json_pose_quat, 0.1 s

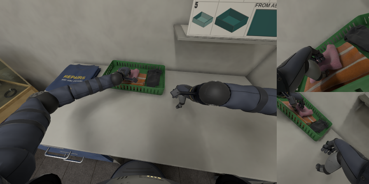R 427 -194 512, 3 6 -100, 100 0 3, 47, tips 15 15 124, 21 78 125, 4 78 125, -12 79 122, -28 80 109. L 706 77 437, 43 -7 -90, -89 16 -43, 35, tips 15 -22 125, 21 -71 125, 4 -72 125, -13 -72 122, -28 -74 109. Base. Head 0 49. Camera 128 0 922, 66 0 -75, 0 -100 0
{"right": {"position": [0.427, -0.194, 0.512], "rotation": [0.008, -0.705, -0.708, -0.031], "gripper": 0.047, "thumb": [0.015, 0.015, 0.124], "index": [0.021, 0.078, 0.125], "middle": [0.004, 0.078, 0.125], "ring": [-0.012, 0.079, 0.122], "little": [-0.028, 0.080, 0.109]}, "left": {"position": [0.706, 0.077, 0.437], "rotation": [0.144, -0.626, 0.747, -0.170], "gripper": 0.035, "thumb": [0.015, -0.022, 0.125], "index": [0.021, -0.071, 0.125], "middle": [0.004, -0.072, 0.125], "ring": [-0.013, -0.072, 0.122], "little": [-0.028, -0.074, 0.109]}, "base": [0.000, 0.000, 0.000], "head": [0.001, 0.851]}

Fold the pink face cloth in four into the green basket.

{"right": {"thumb": [0.015, 0.016, 0.124], "index": [0.021, 0.077, 0.126], "middle": [0.004, 0.078, 0.126], "ring": [-0.012, 0.078, 0.122], "little": [-0.027, 0.079, 0.110]}, "left": {"position": [0.702, 0.078, 0.439], "rotation": [0.141, -0.627, 0.748, -0.168], "gripper": 0.034, "thumb": [0.015, -0.021, 0.125], "index": [0.021, -0.072, 0.126], "middle": [0.004, -0.073, 0.125]}}
